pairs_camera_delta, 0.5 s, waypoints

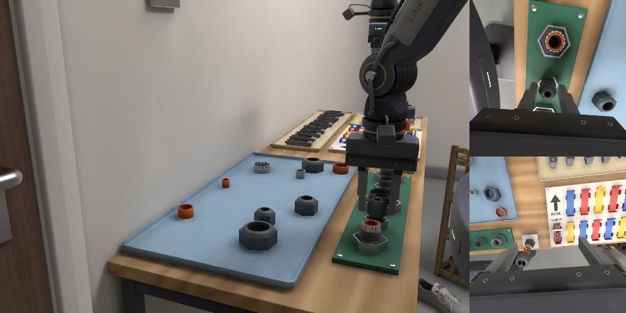R 374 -225 1141, 0 96 29, 41 -26 87, 110. L 246 84 749, 2 96 29, -93 -9 35, 38. Base. Camera 1164, -1 -96 -28

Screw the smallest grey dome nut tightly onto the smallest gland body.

R: position x=+0 y=+1 z=+0 rotation rx=-0.3 ry=+0.2 rz=-0.4 | L: position x=+0 y=+0 z=+0 rotation rx=-0.3 ry=-27.1 rz=-8.0 grip=-19 | base forward=+0 left=+0 turn_left=+0.0
